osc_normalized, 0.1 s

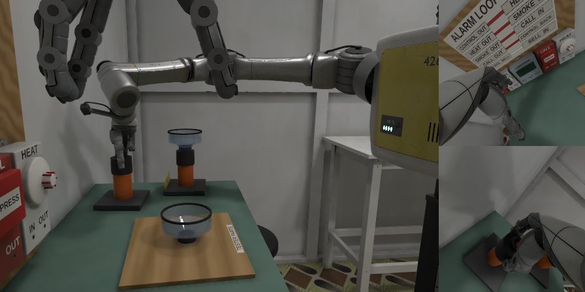R 725 -390 123, 1 1 -100, 2 -100 -1, 54, tips 13 17 134, 26 87 136, 7 88 135, -11 45 63. L 637 261 348, 0 0 -100, -100 0 0, 104, tips 9 10 133, 25 -112 135, 7 -113 135, -11 -113 131. Base. Camera 639 526 347, -21 -96 -19, -98 22 1

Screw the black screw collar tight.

[0.001, -0.004, 0.000, -0.002, -0.003, 0.094, -0.06, 0.000, 0.000, 0.000, -0.001, 0.006, 0.001, 0.001, 0.007, 0.002, 0.000, 0.000, 0.000, 0.000, 0.000, 0.000, 0.000, 0.000, 0.000, -1.00, 0.000, 0.000, 0.000, 0.000, 0.000, 0.000, 0.000, 0.000, 0.000, 0.000, 0.000, 0.000, 0.000, 0.000, 0.000]
